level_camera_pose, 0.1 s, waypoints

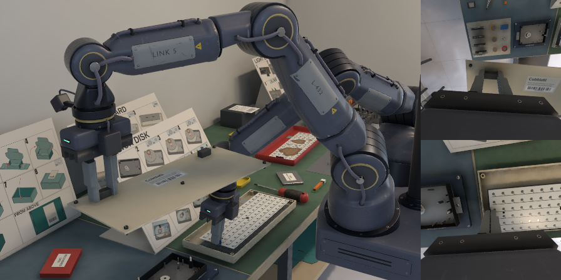R 0 700 1213, -11 99 8, 55 0 84, 0. L -192 394 850, 1 100 0, 68 -1 73, 27. Base. Camera 754, -1 34 94, 100 2 0
R500675553489599508555500584000 L452599462501600500568499573027 B500500500

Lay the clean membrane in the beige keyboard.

R500677553489599508555499584000 L452598463502600500568499573001
